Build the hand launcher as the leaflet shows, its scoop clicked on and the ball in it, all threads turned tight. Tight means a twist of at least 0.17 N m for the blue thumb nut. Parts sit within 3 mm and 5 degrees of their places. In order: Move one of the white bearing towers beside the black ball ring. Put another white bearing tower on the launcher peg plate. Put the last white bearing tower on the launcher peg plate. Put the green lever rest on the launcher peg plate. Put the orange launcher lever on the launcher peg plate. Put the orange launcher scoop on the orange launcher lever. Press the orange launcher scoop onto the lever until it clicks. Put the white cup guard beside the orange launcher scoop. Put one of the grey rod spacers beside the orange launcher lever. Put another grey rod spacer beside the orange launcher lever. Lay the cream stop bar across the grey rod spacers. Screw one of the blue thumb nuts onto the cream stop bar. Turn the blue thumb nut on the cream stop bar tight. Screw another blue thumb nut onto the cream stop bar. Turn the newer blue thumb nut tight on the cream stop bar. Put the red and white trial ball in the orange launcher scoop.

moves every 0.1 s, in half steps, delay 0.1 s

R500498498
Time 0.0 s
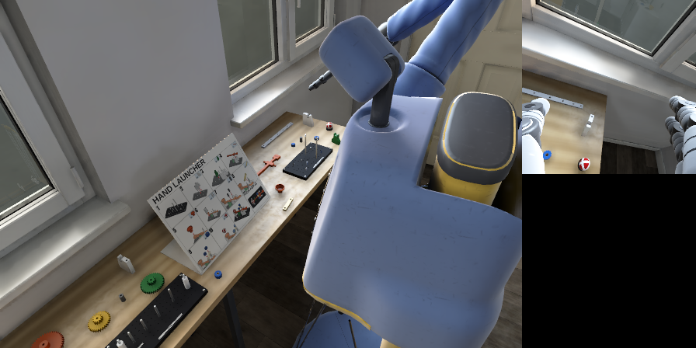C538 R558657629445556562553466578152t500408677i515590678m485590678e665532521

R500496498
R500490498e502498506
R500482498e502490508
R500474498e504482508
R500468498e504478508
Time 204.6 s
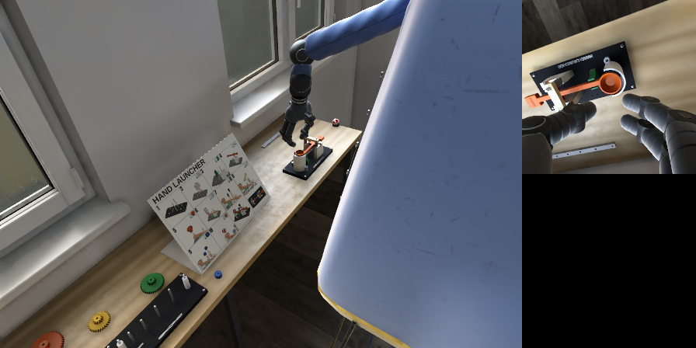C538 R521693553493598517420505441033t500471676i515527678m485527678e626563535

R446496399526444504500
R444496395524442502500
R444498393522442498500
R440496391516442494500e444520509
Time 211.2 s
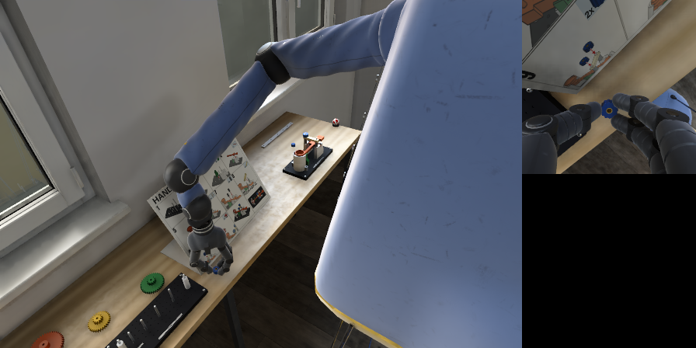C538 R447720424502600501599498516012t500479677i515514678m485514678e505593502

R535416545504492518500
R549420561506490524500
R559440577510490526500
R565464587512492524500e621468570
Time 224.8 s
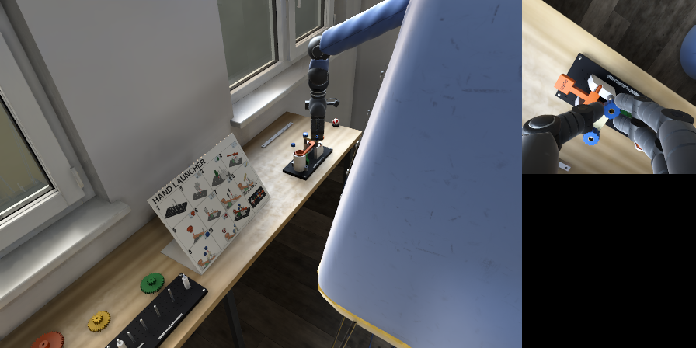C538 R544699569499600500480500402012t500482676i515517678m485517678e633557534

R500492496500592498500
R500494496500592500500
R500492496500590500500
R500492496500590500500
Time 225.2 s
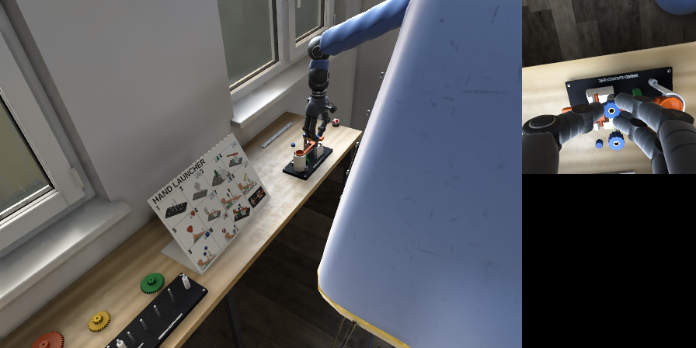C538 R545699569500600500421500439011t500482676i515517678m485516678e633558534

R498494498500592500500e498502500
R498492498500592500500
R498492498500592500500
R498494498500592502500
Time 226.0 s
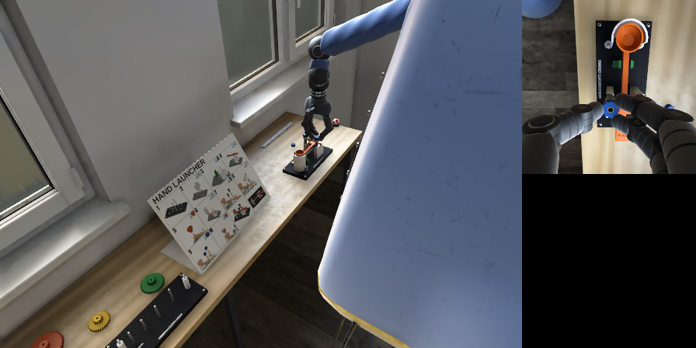C538 R545699568500600500428500569011t500481677i515516677m485514677e634561533

R496492498500592500500t500505498i500497499m500498499
R498494498500592500500t500501500i500501500m500501500
R498494500500582500500t500499500i500503500m500502500
R498494500500544500500t500498499i500504500m500503500
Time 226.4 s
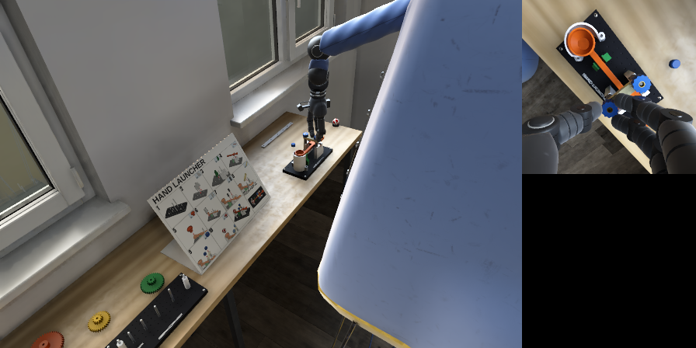C538 R544699568500600500490500599014t500479678i515516678m485514678e634561533

R498496498500496502500t500498499i500505500m500505500
R502498496500452500500t500498499e496494502
R504498496502420500500
R500496498502406500500m500503500
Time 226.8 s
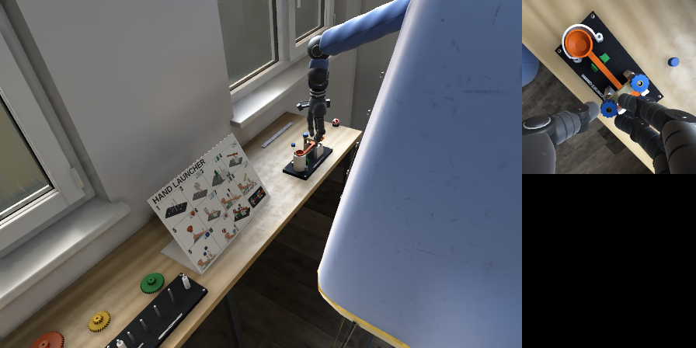C538 R544698568500600500476500597021t500476677i515521678m485519678e634561533

R504496496500408500500i500501500m500503500
R502496498500408500500
R502496498500408500500e490494504
R500496498500408500500
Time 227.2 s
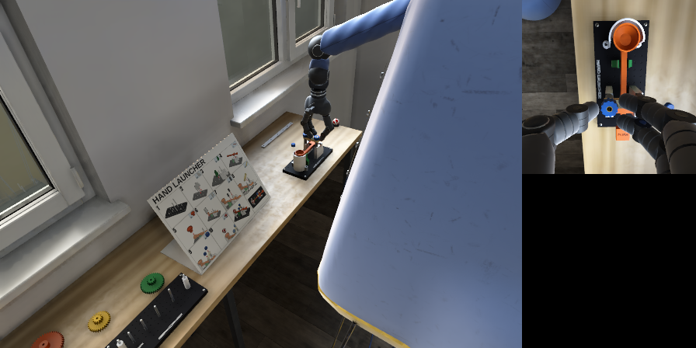C538 R545699568500600500418500557024t500475677i515522678m485522678e635560533

R500496498502408500500
R502498498502408500500m500501501
R502496498500408500500e494496502
R500496498500408500500i500501500m500501500
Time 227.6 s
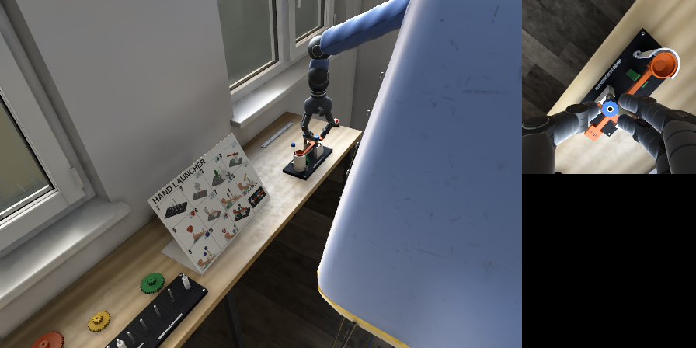C538 R545699569500600500401500490024t500475677i515522678m485523678e634559533

R498496500502406500500
R498498498502408500500e490496504
R498496498500410500500
R500494498500408500500
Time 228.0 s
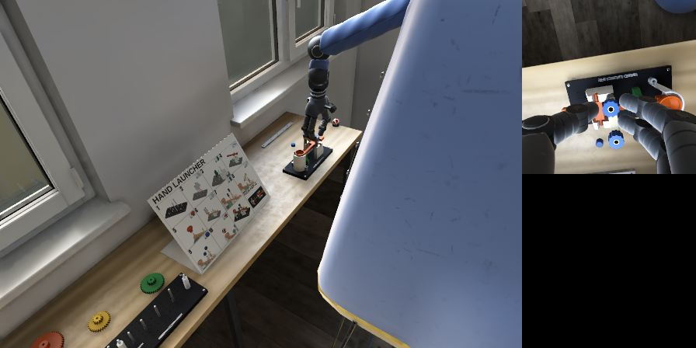C538 R544699569500600500431500427025t500475677i515523678m485523678e633558534

R502496498500408500500
R500498498502408500500e488496504
R498498498502408500500
R498494496500408500500
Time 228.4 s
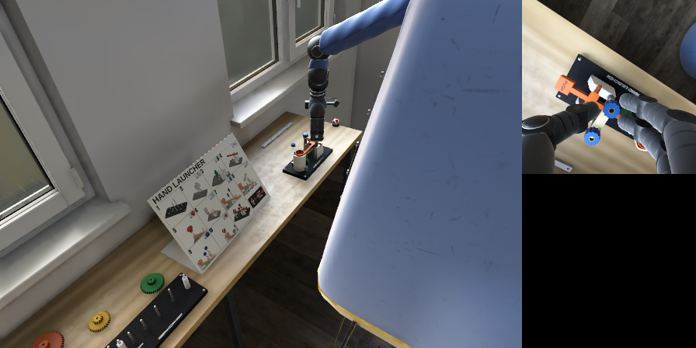C538 R544699569500600500496500400025t500475677i515523678m485523678e632556534

R500496496500408500500
R498496496502408502500e490496504
R498496496502408502500
R498496496500406500500
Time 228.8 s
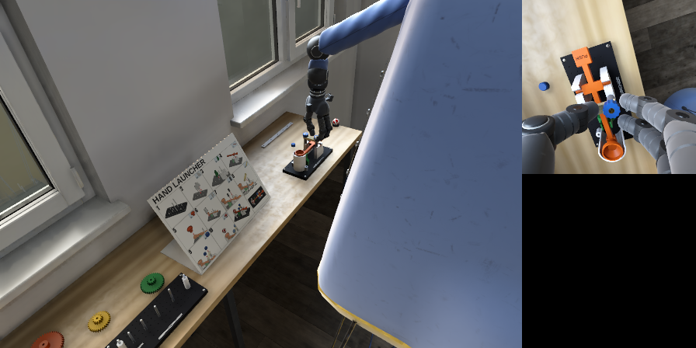C538 R544698569500600500563500422025t500475677i515523678m485523678e631555534

R500496496500406500500
R500496496502406500500e490492504
R500496494502404500500
R498496494500404500500t500506500i500496500m500496500
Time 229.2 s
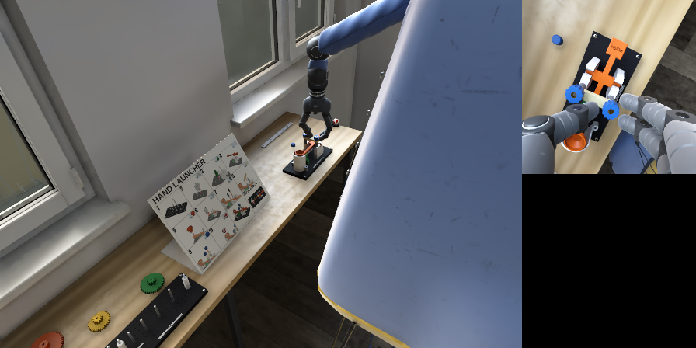C538 R544699569500600500597500475025t500475677i515523678m485523678e630553535

R500496494500404500500
R502496496500404500500i500496500m500496500e488492504
R502498496500404500500t500506500i500496500m500496500
R500496496500408502500t500501499i500496500m500496500
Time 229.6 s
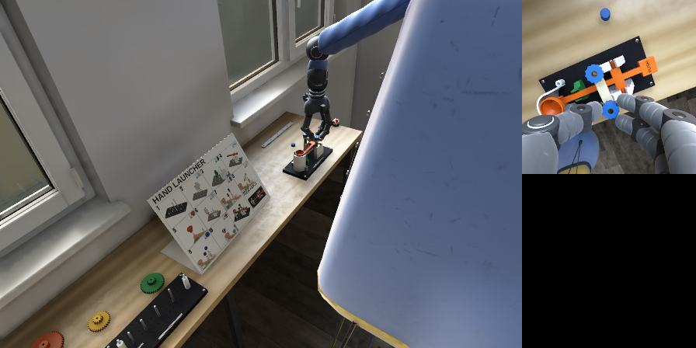C538 R544698569500600500584500555017t500480677i515519678m485520678e629552535

R502496496500420502500i500496500m500501500
R504498498502456500500t500500499i500496500m500501500
R502498498502488500500i500496500
R500496496t500501500i500496500
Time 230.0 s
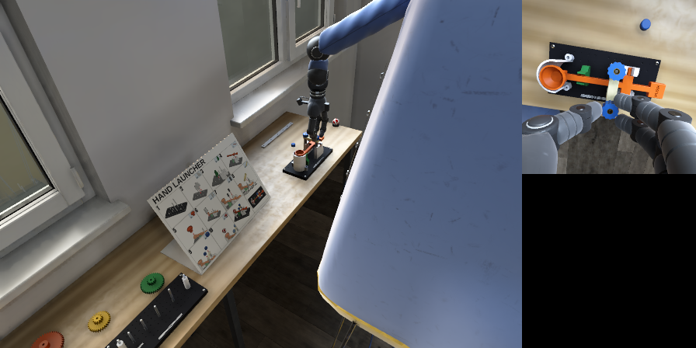C538 R544699568500600500550500587015t500479677i515515678m485519678e629551535

R500496496500500500500t500503499i500499499m500498499
R500496496500512500500t500507497i500496498m500495498
R500498496500548500500t500508497i500495498m500494498e488502504
R500498496500580498500i500495498
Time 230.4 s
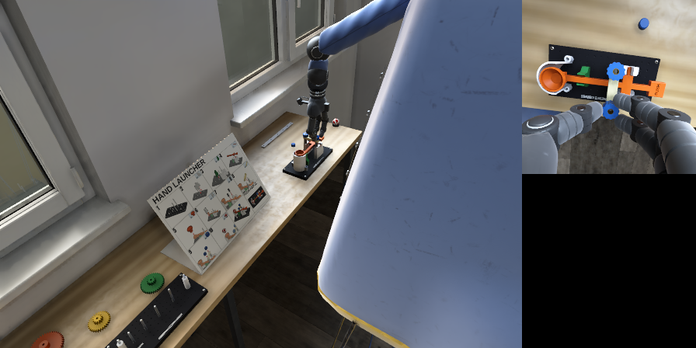C538 R544699568500600500557500582012t500481676i515514678m485518677e629551535

R500496498498592498500t500507498i500495498m500495499
R502498498500594500500t500508497i500494497m500494498
R502498498500596500500i500493497
R502496498500596500500i500494498
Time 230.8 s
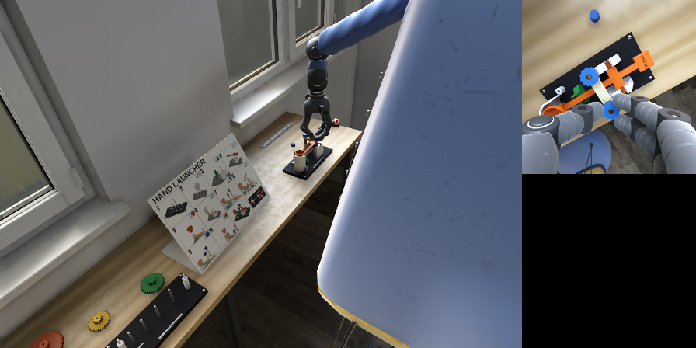C538 R544699569500600500597500525011t500482676i515514677m485518677e629552535

R502496496500596500500e498506500
R502496496500596498500
R500496496500596498500
R500496496500596500500
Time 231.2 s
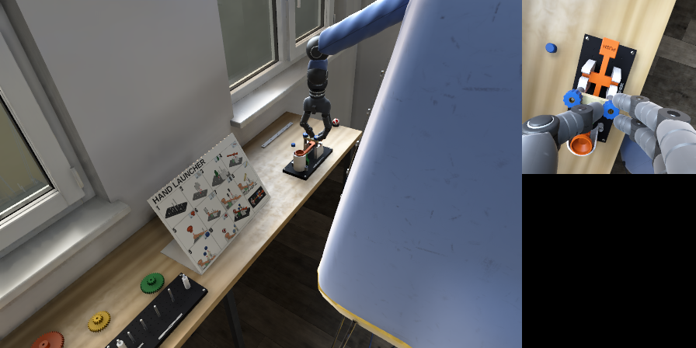C538 R544699569500600500588500453011t500482676i515514677m485517677e630554535

R502496496500592500500
R502496496500592500500e494506502
R500496496500592500500
R500496496500592500500
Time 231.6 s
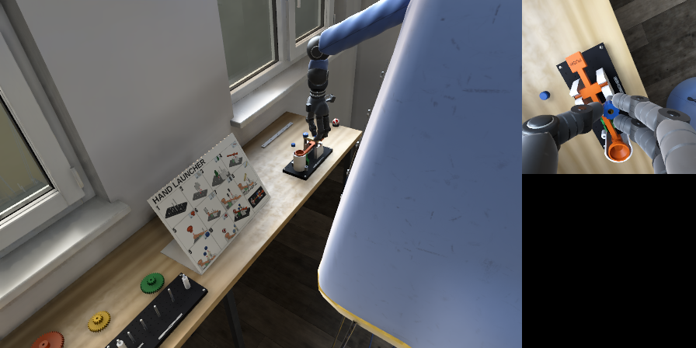C538 R544699569500600500535500406011t500482676i515514677m485517677e631555535

R500496498500592500500
R500496498500592500500
R500496496500592500500
R498496498500592500500e498502500
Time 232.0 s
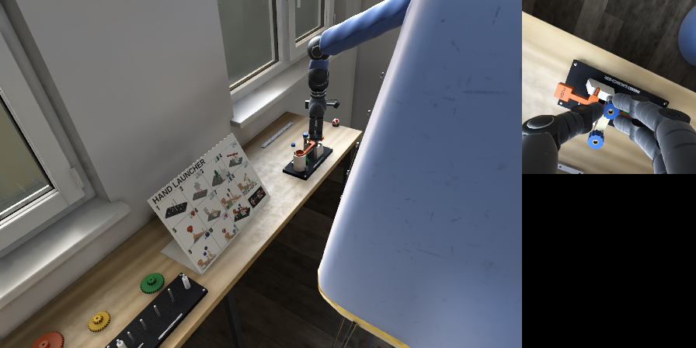C538 R545699569500600500465500406011t500482676i515514678m485517677e632557534

R498496498500592500500
R498494498500594500500
R500496498500594500500
R500496498500590500500
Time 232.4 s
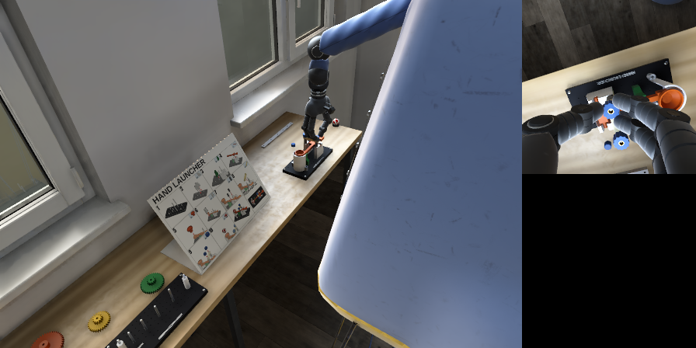C538 R545699568500600500412500452011t500482676i515514678m485517677e633558534

R498494498500592500500e498504500
R498494498500594500500
R498496500500592500500
R500496500500592500500
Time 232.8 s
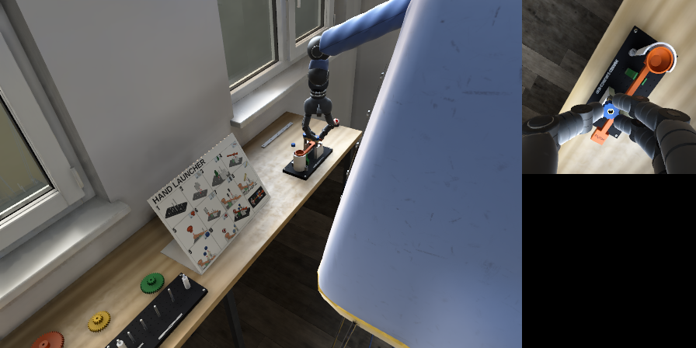C538 R545699568500600499402501521011t500481676i515514677m485517677e633559533

R500494500502592500500
R500494500502592500500e498504500
R500496500500592500500
R500494500500594500500t500504499i500497499m500497500
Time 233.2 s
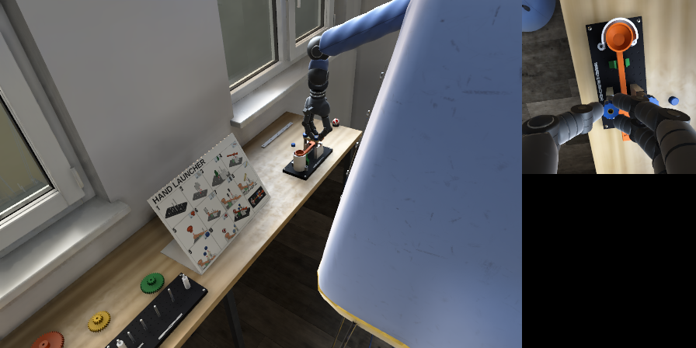C538 R544699568500600500439501579011t500481676i515513677m485517677e634561533

R500494500502594500500t500501500i500501500m500500501
R500496500502584500500t500499500i500502500m500502500
R502496500500548500500t500497499i500503500m500503499
R502496498500502500500t500497499i500504500m500504499e494500502
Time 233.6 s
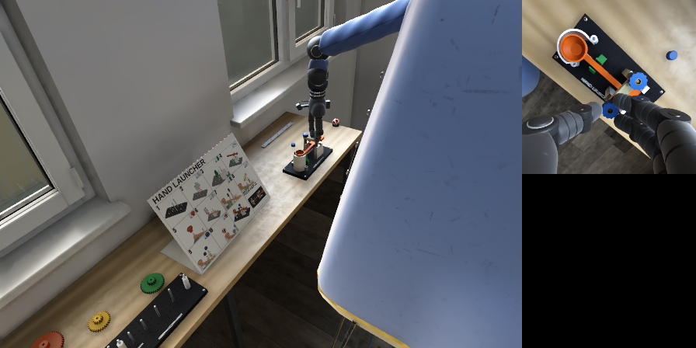C538 R544699568500600500499500600014t500479677i515515678m485518678e634562533

R502496498500456500500t500497500m500502500e490496504
R502496498500422500500i500503500m500501500
R502496498502408500500t500500501i500502500
R502496498502406502500t500499500i500504500m500501500
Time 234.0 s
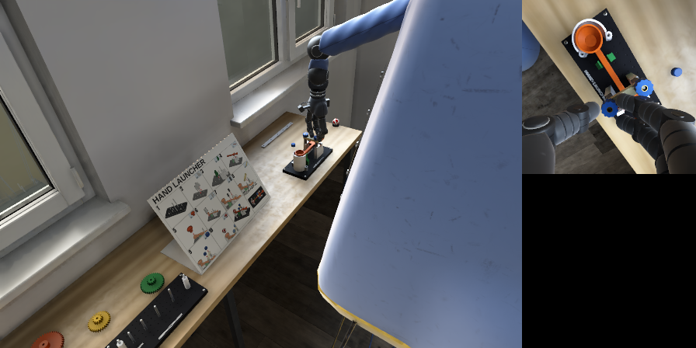C538 R544699568500600500461501592020t500476676i515519678m485521677e634561533

R500496498500408500500m500502501e490496504
R500496498500408500500i500503500
R500496498500408500500
R504498498500408500500
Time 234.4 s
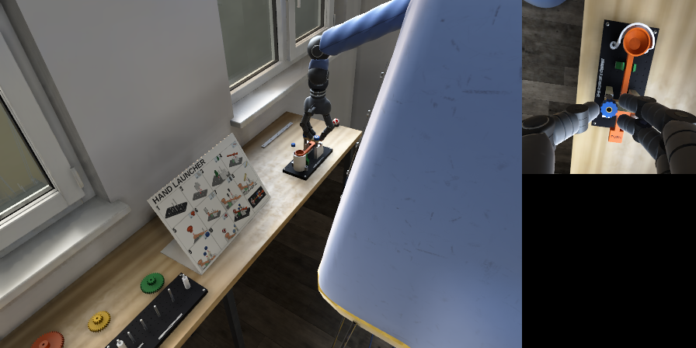C538 R545699568500600500410500543024t500476676i515522678m485522678e634560533

R500496498500408500500e490492504
R500496498500408500500
R498496498500408500500
R500496498500408500500
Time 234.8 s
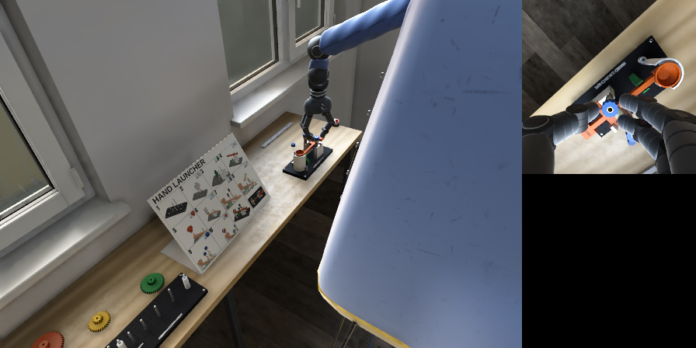C538 R545699569500600500403500474024t500476676i515523678m485522678e633558534

R500496500500408502500
R500496498500408502500e490494504
R500496498502408500500
R498496498502408500500
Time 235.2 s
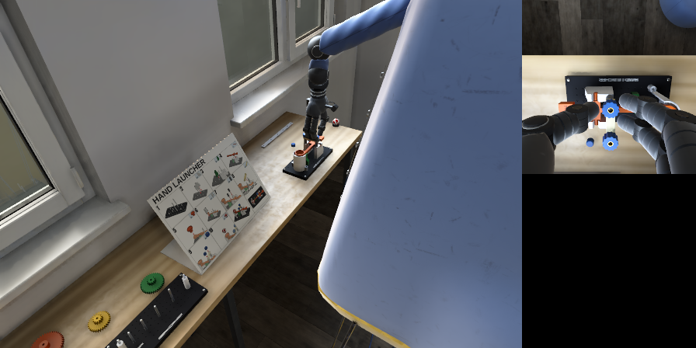C538 R544699569500600499444499417024t500476676i515523678m485522678e632557534

R500498498500408500500
R498496498500408500500
R498496496500408500500e488494504
R500496496500408502500
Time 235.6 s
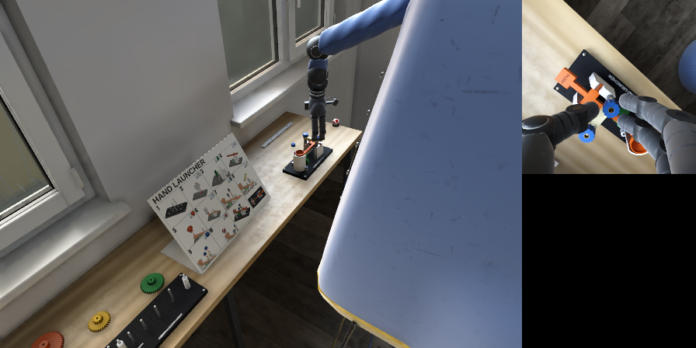C538 R544699569500600499512499401024t500476676i515523678m485522678e631557534

R498496496502408502500
R500496494502408500500
R500496496500408500500e488494504
R498496496500406500500
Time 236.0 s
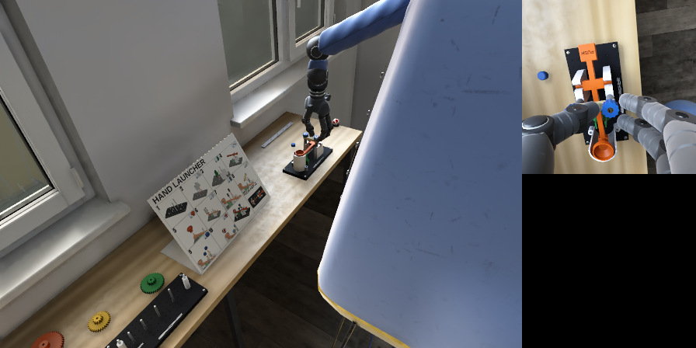C538 R544699569500600500574500433024t500476676i515523678m485523678e631555535

R498496496500404500500
R500498494500404500500
R500496496500404502500t500503500i500497500m500496500e490492504
R500496496500404502500t500504500i500496500m500495500
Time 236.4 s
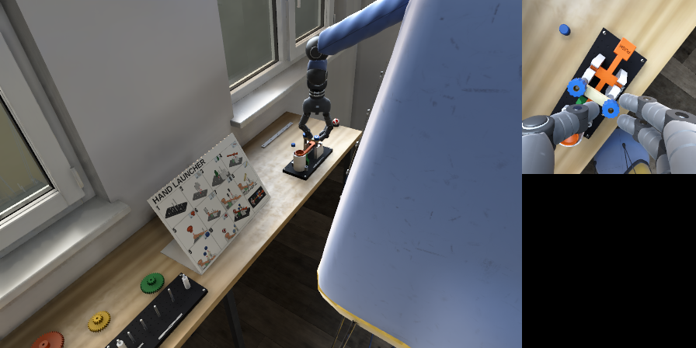C538 R544699568501600500600499500024t500476676i515523678m485522678e630554535

R502496496500404500500m500495500
R502496494500404500500t500504500i500496500m500495500
R500496496500404502500t500504500i500496500m500495500e494494502
R502496496500416502500t500504500i500496500m500499500
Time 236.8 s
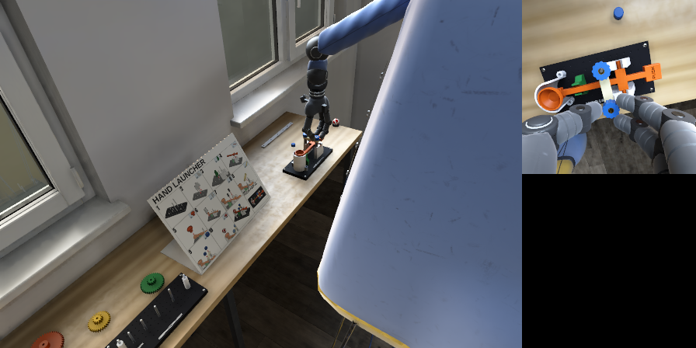C538 R544699568500600499573500568015t500480676i515518678m485517678e629552535

R500496496502454500500t500499500i500495500m500501500
Rt500503499i500498499m500497499
R500498498t500507497i500496498m500493497
Rt500509497i500495498m500492497
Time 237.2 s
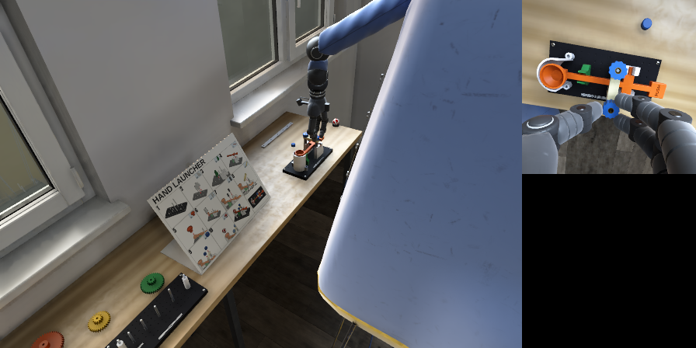C538 R544699568500600500550500587014t500480677i515517678m485517678e629551536

R500496498500512500500t500507498i500497499m500494498
R498496498500550500500t500507498i500497499
R498498500500582500500t500506498e496504500
R500498500500594500500t500507497i500496498m500493497
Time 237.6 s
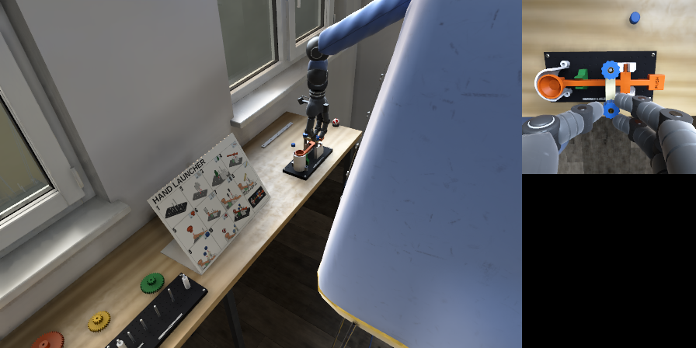C538 R544699568500600500570500571012t500481676i515516678m485516678e629552535

R500498500500596500500t500508497i500495498m500492497
R500498500500596500500t500509497i500494498m500491497
R500496500500596500500
R500496500500596500500e494506502
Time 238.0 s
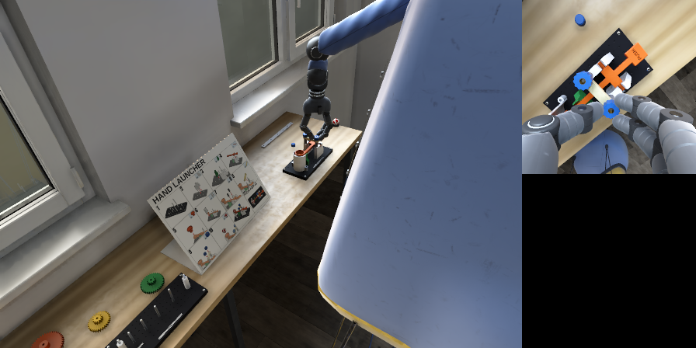C538 R544699568500600500600500505011t500482676i515516678m485516678e630553535

R500498500500596500500
R500496498500596498500
R502496498500594498500
R502498498500594500500
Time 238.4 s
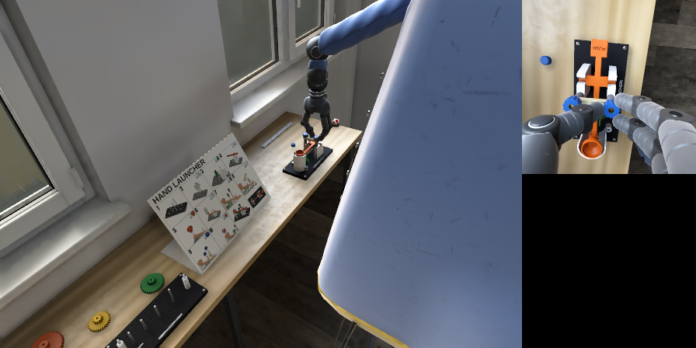C538 R544699569500600500577500436011t500482676i515516678m485516678e630554535

R502496498500592500500
R502496498500592500500e498506500
R502498498500592500500
R502496496500592500500
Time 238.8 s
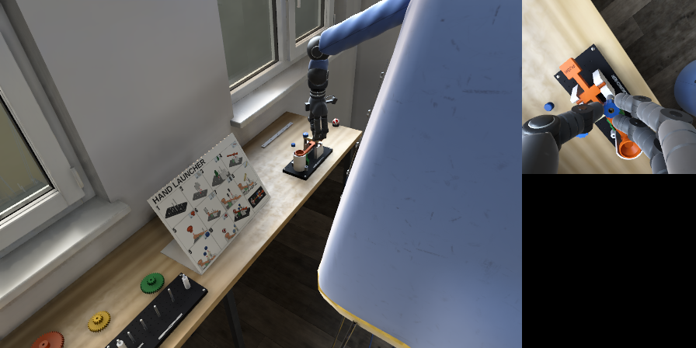C538 R544699569500600500516500401011t500482676i515516678m485516678e631556534

R502496496500592500500
R500496496500592498500e492506502
R500496496498592498500
R500496496498590500500
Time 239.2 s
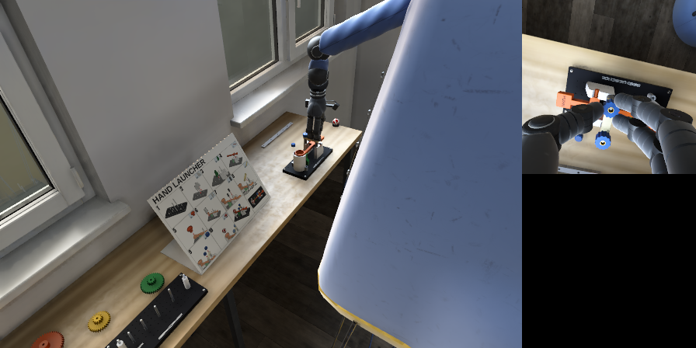C538 R544699569500600500447500415011t500481677i515516678m485515678e632557534

R502496496500592500500
R500496496500592500500
R500496496500592500500e498504500
R498496496500592500500
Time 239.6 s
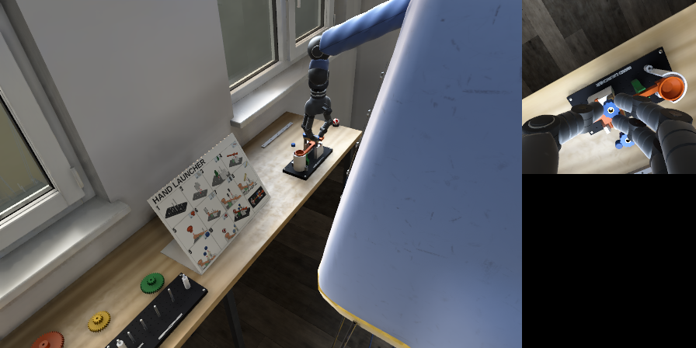C538 R545699569500600500405500470011t500482677i515516678m485515678e633559533

R498496496500592500500
R498496496500592500500
R498496498500592500500
R498496498500592500500e498504500
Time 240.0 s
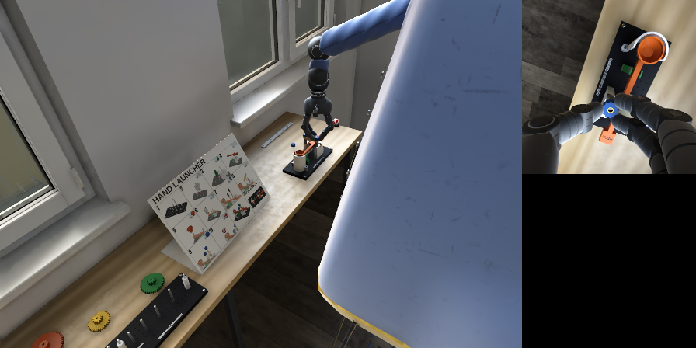C538 R545699568500600500408500539011t500481677i515515678m485515678e634560533

R498496498500592500500i500495498m500494498
R498496498500594500500t500509496
R498496498500592500500t500505498i500498499m500497499
R498496498500592500500t500501500i500501500m500500499
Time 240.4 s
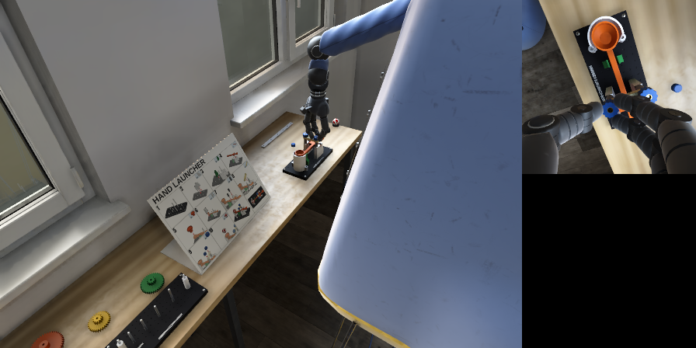C538 R544699568500600499456501590011t500481677i515515678m485515678e634561533

R498496498502582500500t500499500i500502500m500502500e498504500
R500496498502544500500t500497500i500503500m500503500
R500496498500498500500t500496500i500505500m500504500
R500496498500452500500t500496500i500505501m500506500
